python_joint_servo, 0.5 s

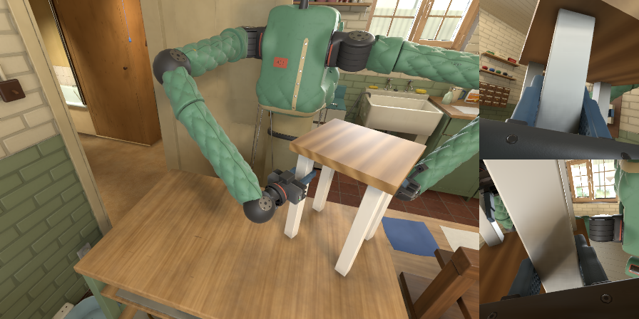R joints 88 6 -126 79 -164 -90 -126, 600 204 288, -90 41 14, -42 -91 0, 36. L joints 68 87 -124 120 -116 -82 -12, 509 450 295, 66 -46 59, -56 -83 0, 36. Torso joints 928. Camera 1242 252 700, -78 -34 -53, -41 91 3
right.servo_j([1.544, 0.099, -2.192, 1.373, -2.857, -1.563, -2.208])
right.gripper.move(0.036)
left.servo_j([1.193, 1.511, -2.167, 2.103, -2.016, -1.438, -0.209])
left.gripper.move(0.036)
torso.move(0.928)

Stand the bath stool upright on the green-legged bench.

right.servo_j([1.532, 0.093, -2.199, 1.360, -2.867, -1.562, -2.206])
right.gripper.move(0.000)
left.servo_j([1.183, 1.494, -2.175, 2.089, -2.006, -1.449, -0.221])
left.gripper.move(0.026)
